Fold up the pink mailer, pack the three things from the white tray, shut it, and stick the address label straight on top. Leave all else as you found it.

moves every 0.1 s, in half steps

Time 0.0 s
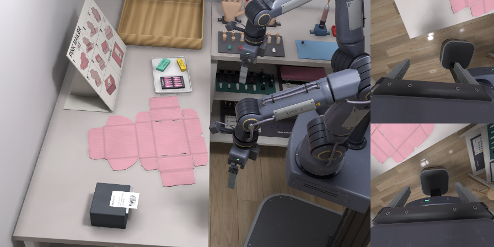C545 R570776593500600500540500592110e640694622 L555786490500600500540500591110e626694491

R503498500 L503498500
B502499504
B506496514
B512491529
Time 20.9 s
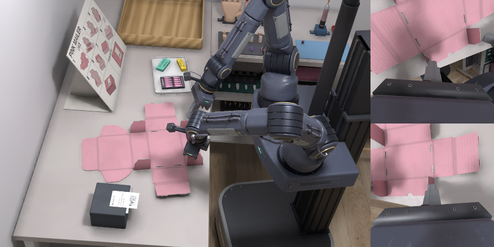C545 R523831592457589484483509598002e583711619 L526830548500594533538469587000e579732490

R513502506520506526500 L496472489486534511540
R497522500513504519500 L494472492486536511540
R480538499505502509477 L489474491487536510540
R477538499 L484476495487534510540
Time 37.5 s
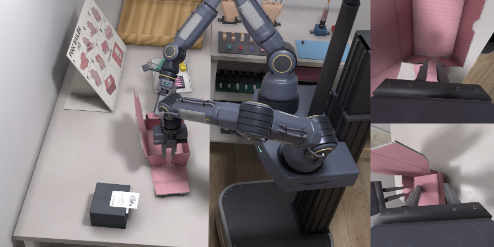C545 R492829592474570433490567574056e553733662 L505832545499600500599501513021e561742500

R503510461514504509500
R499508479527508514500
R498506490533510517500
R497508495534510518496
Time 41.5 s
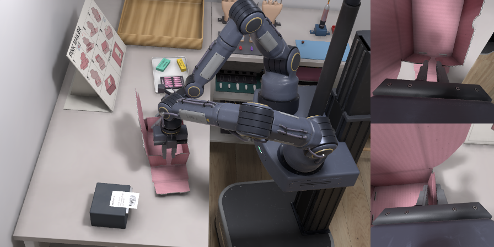C545 R489840587438578491486501599018e563726602 L505833544499600500599501513020e561742500

hold
hold
hold
R499512507503502500490
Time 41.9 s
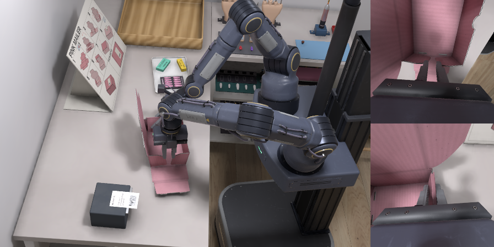C545 R489840588439578491486501599017e563726602 L505833544499600500599501513019e561742500

hold
hold
R499512504501502498493
hold
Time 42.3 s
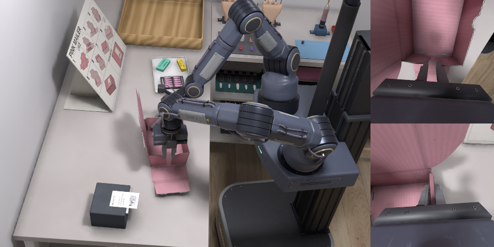C545 R489840588439578491486501599012e563726603 L505833544499600500599501513019e561742500

hold
hold
hold
hold
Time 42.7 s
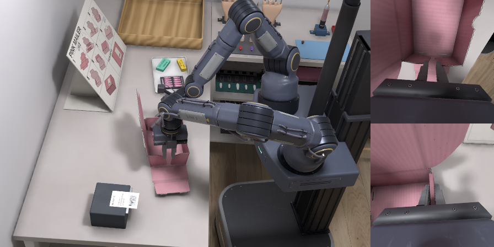C545 R489840588439578491487501599012e563726603 L505833544499600500599501513018e561742500

L504520501501500498491
L504524501
L504526501
L504528501
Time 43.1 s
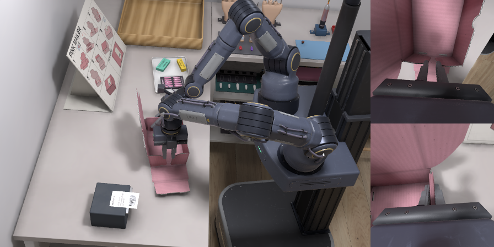C545 R489840588439579491487500599011e563726602 L505833544499600500599501513018e561742500

L504530501
L504530498
hold
hold
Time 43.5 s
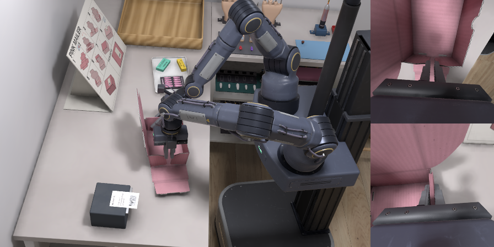C545 R489840588439578491487500599011e562726602 L505833545499600500599501513009e561742500

L504514498
L506500499
L506488499
L506480499498500499528
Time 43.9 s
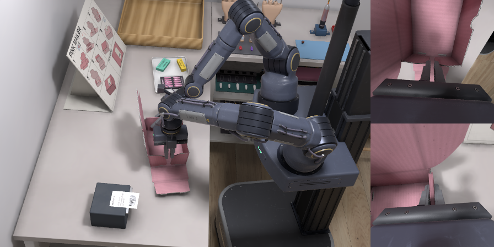C545 R489840588439578491487500599010e563726602 L506832544500600500599500513009e562742500

L503480500
L502490501
hold
hold
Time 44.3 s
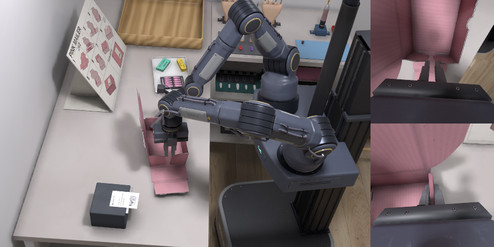C545 R489840588439578492487500599010e563726602 L506830544500600500599500513020e562741500

hold
hold
hold
L502502501
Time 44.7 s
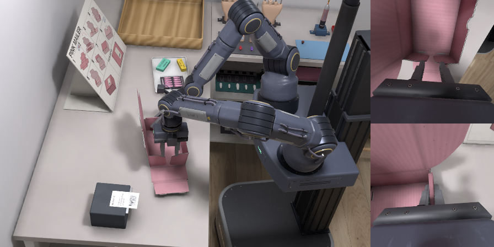C545 R489840588438578492487500599009e563726602 L506830544500600500599500513036e562741500

L502508501
L502516501
L502518501
R503508500500502500507 L503518500
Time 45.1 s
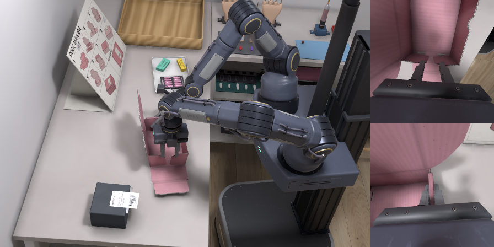C545 R489840588438578492487500599009e563726602 L506831544500600500599500513036e562741500

L501518498
L501518498
hold
L503516500499500502485
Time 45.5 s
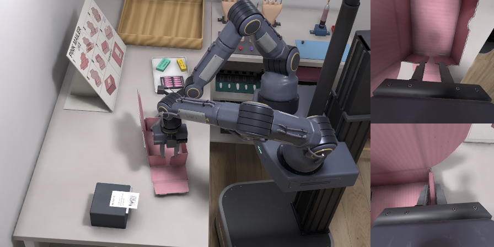C545 R489841588438578492487500599016e562727601 L505832544501600500599499513035e562742500

L504516498
L504518498
L504520498
L506522499500500500500
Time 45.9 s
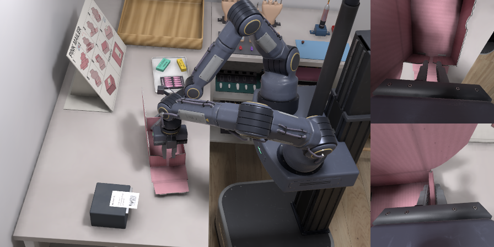C545 R489842588438578492488500599016e562727601 L505833544500600500599500513020e561742500

L506518499
hold
L506518499
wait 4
R502500504
hold
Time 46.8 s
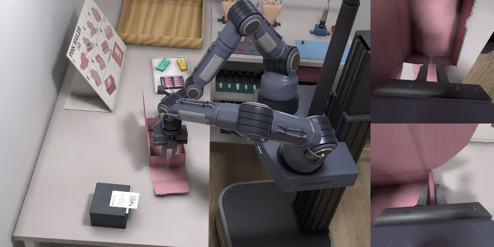C545 R489841588438578492488500599016e562727601 L505833544500600500599500513020e561742500

hold
hold
L507518501
R502500501501500498492
L510518500
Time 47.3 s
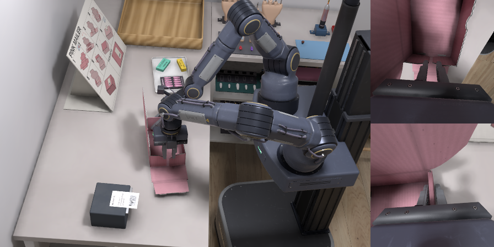C545 R489842589439579493488500599016e562727601 L505833544500600500599500513020e561742500

hold
hold
hold
R502498501
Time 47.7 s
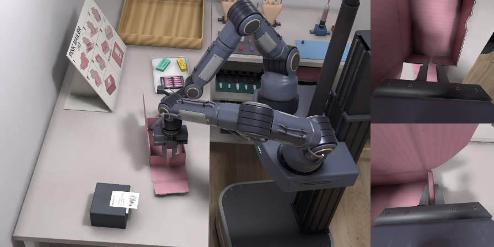C545 R489842589439579492487500599010e562727601 L505833544499600500599501513020e562742500

hold
hold
hold
hold
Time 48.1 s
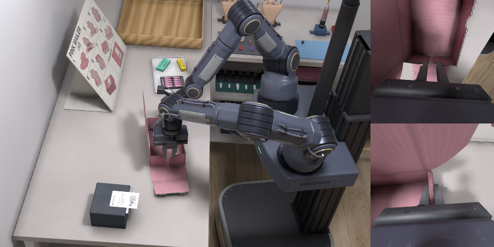C545 R489842589439579492487500599009e562727601 L505833544499600500599501513020e562742500

R502506501
R502514501499500502500
R502522501500500503500
R502530501500500503500 L510518500
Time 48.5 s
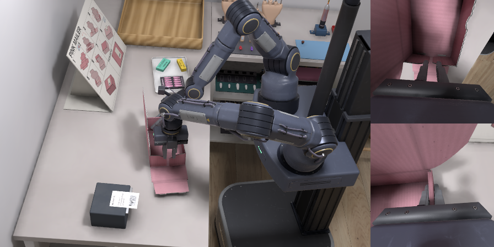C545 R489842589437577492487500599010e561727602 L505833544499600500599501513020e562742500

R502538501500502503500e465524508
R502546501e461530510
R503544503499500502500e464528506
Re470528499
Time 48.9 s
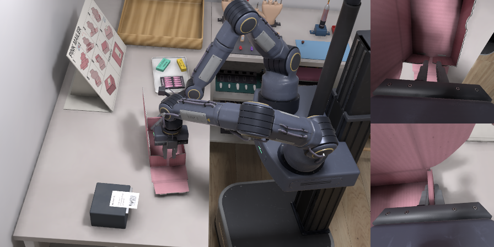C545 R489843589437577492487501599010e559728604 L506833544499600500599501513020e561742500

hold
R502538501
R502528501502500501500
R502516501501500498500 L507518501
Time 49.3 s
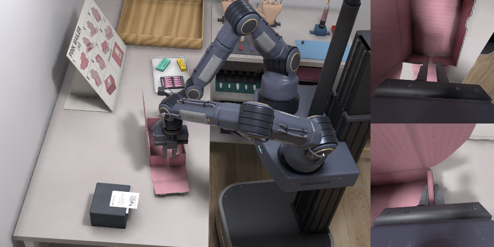C545 R489844589439579492487500599010e560728603 L506833544499600500599501513020e561742500

R502512501
hold
hold
R500504500 L507518501499500494500
R500498500500500503500 L507518501499500492500
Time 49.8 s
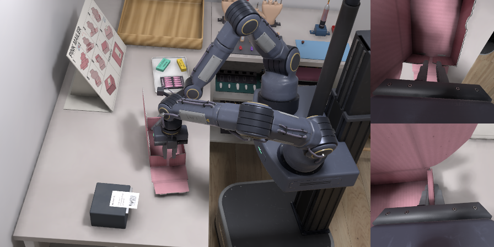C545 R490844589440579492487500599010e560728602 L506833544500600500599500513020e561742500

L507518501500500490500
L507518501502500491500
L507518501501500493500
R500500500
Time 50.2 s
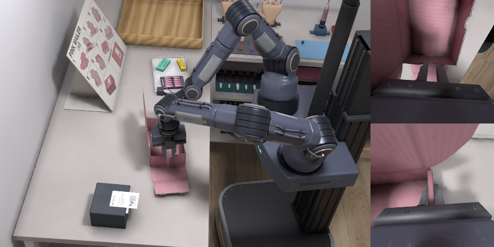C545 R490844589440580492487500599009e561728602 L506833544505600501599495513019e560744500

R499508502499502507500
R499516502
R499528502500500510500
R499538502e460528514
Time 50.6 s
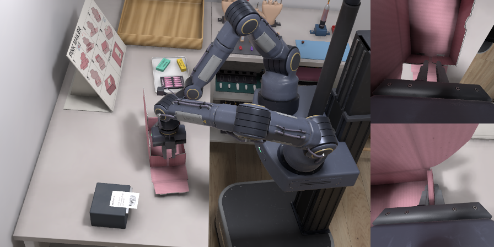C545 R489843589439579492487500599010e560728603 L506833544505600501599495513019e560744501

R500540500501500508500e461528512 L507518501
Re467526509
hold
R502534501
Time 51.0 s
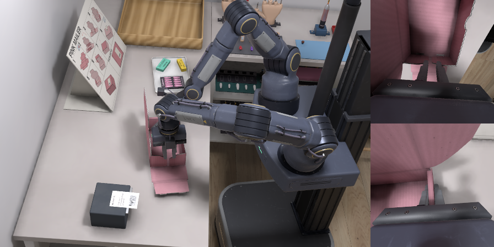C545 R489844589439579492487500599010e559728603 L506833544505600501599494513019e559744501

R502522501501500506500
R500512500500500503500
R500508500
hold
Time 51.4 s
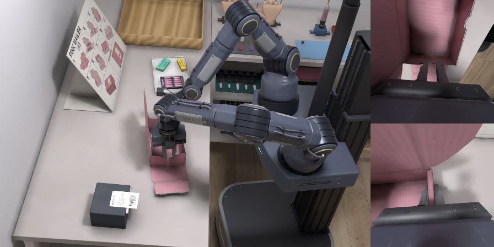C545 R490844589441580492487500599010e560728602 L506833544506600501599494513019e560744500

hold
L507484498
L508454494500498500500
L508446481499488502500
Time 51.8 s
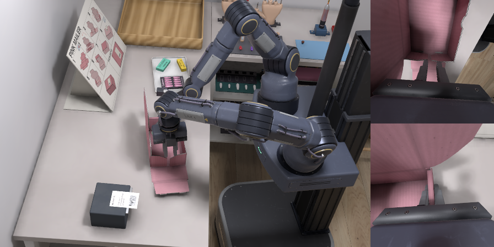C545 R490844589441580492487500599010e560728603 L506829544507600501599493514021e562742500

L509460466499474502500
L510480459499464502500e526484477
L510490459499460502500
L510500462499460502500
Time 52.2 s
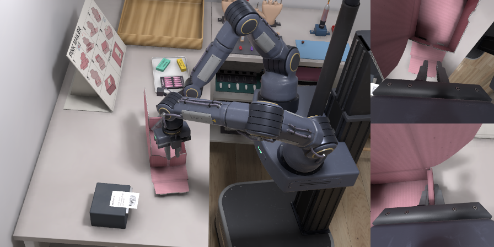C545 R490844589440580492487500599010e560728603 L509824535505600501592495539021e567738497

L509502461497458500480
L509502464499460502500
L510502462499460502500
L510504462499460502500
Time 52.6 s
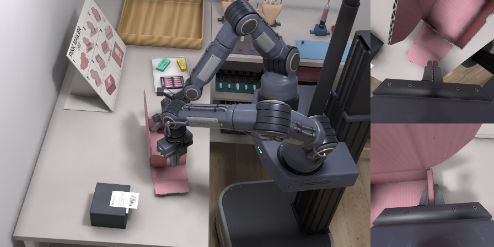C545 R490844589440580492487500599010e560728603 L510824527503600502577496563000e572735494

L509506461498458499500
L506506464499460502500
L506508464499460502500
L506512464499458502500
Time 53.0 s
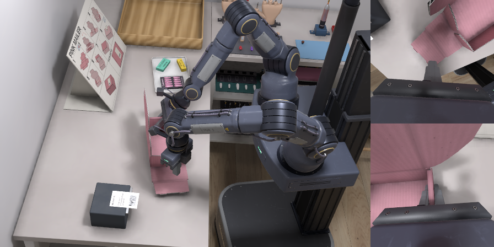C545 R490844589440580492487500599010e560728603 L512826519502600502555497583000e575733493

L505518465497458500500
L503522468497460500500
L502524473499462502500
L499528476499460502500
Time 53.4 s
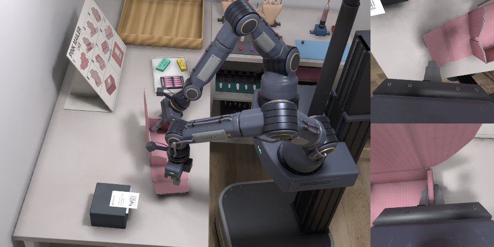C545 R490844589441580492487500599010e560728603 L512831513501600501529498596000e576733492

L496530479499460502500
L494532482499460502500
L497534482499460502500
L495534483499460502500e484516497
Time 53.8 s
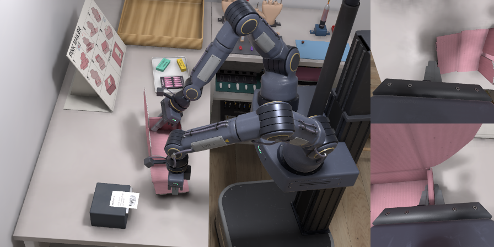C545 R490844589441580492487500599010e560728603 L511838509500600501500499600000e574734492

L496532486499462502500e484516497
L498520490497476500500
hold
hold
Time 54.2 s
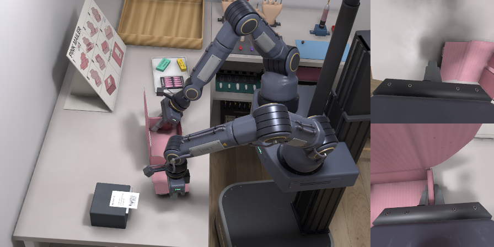C545 R490844589441580492487500599010e560728603 L510841507500600500486500599000e572736492

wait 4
L500500503
hold
hold
L502498501
L503500503
L502516510
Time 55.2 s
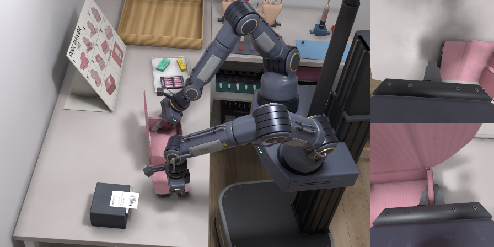C545 R490844589441580492487500599010e560728603 L510842507500600500486500599000e572736492

L502530517
L501522521
L499500523502498501500
L498478522506498502500
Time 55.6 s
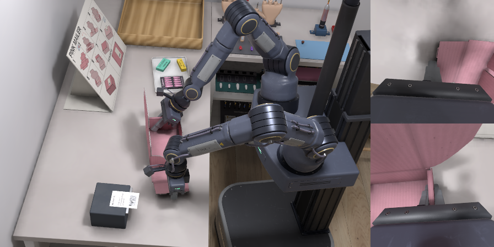C545 R490844589441580492487500599010e560728603 L510845511500600500486500599000e569738494

L497466523513500503500
L496456527524500509500
L493454531531498515520
L488448537535498521500
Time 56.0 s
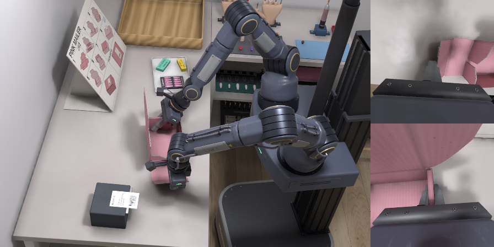C545 R490844589440580492487500599010e560728603 L509836516492598517486482597000e575735490

L483450540533496522540
R498508499499500507500 L481454539533494522540
L482464537535494521540
L481474539535494521535
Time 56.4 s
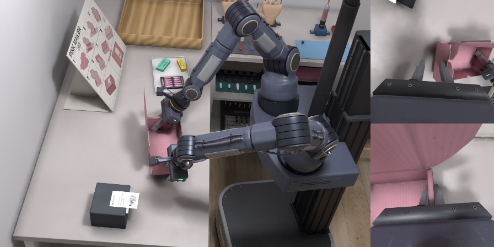C545 R490844589441580493488500599010e560728602 L506828523479591537487460591035e583735483

L479484545535492521500
L478494555535490521500
L479504560532490518500
L483514569523490516500
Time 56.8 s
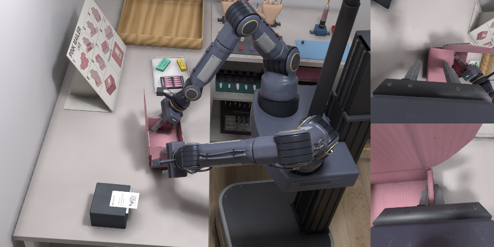C545 R490844589441580493488500599010e560728602 L501826533464576555489438578056e584742476

L483520574513490513500
L487518570505494507500
L492516558497498503497
L495512537485496503500
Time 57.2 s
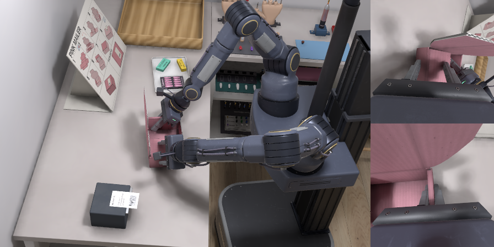C545 R490844589441580493488500599010e560728602 L498831547457571556490434575056e578745478

L495508522469492506500
L495506509462490508500
L496506505461490510493
L495508503461492510500
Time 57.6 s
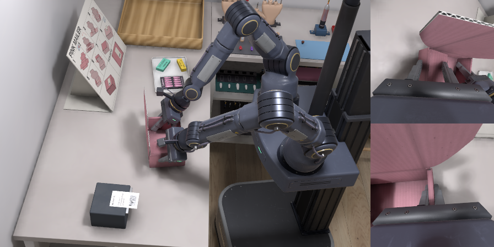C545 R490844589440580493488500599010e560728602 L497832548450579534487454588048e574730499

L495508506463494511496
L495510503463496511500
L495512503462496508497
L494518501462496508500
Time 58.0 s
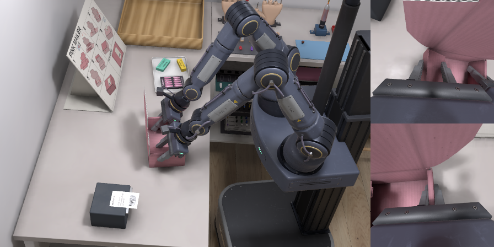C545 R490844589440580493489500599010e561728601 L496834548444582510486479597042e573722530

L494524501462498508497
L496528499468500507500
L496530499474500507500
L497528497483500505497
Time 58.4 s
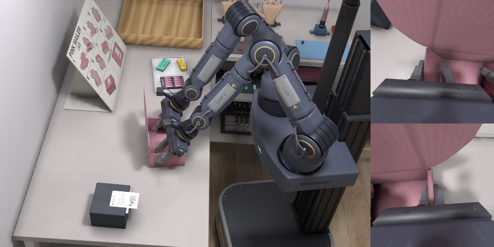C545 R490844589440580493488500599010e560728602 L495839548439579492486499599037e573726559

L498526496493500502477
L499518494
L500514500501500498490
L500514500498498499490
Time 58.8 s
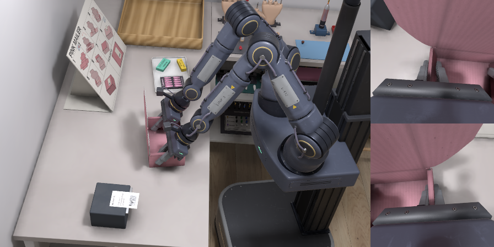C545 R489844589440580493488500599010e560728602 L495840546439579492487499599019e572728560

L501512496498498499491
L501510493
L502510491
hold
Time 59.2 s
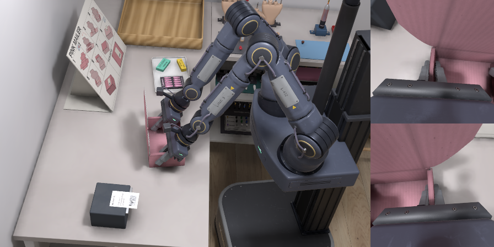C545 R489844589440580493488500599010e560728602 L495840545439579493487499599013e571728559

hold
L501506496498498499495
hold
hold
